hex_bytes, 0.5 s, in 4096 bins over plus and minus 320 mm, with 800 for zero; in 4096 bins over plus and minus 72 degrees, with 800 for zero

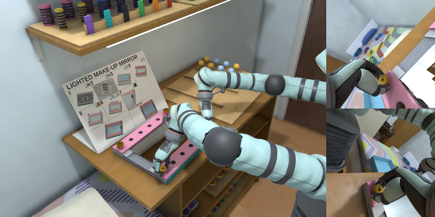R 148 706 894, 0 100 0, -9 0 -100, 20, tips 14 23 104, 18 55 105, 3 57 105. L -33 706 675, 0 100 -1, 65 0 76, 21, tips 13 -24 104, 17 -58 105, 3 -56 104. Base. Camera 754, -3 56 83, 100 5 0

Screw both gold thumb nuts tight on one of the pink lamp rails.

80280A7FF807807D60EF87FF8037FF8008058087FE8037FF7FE7FC8057F5808D33ED9800800800800800800800800800800800800
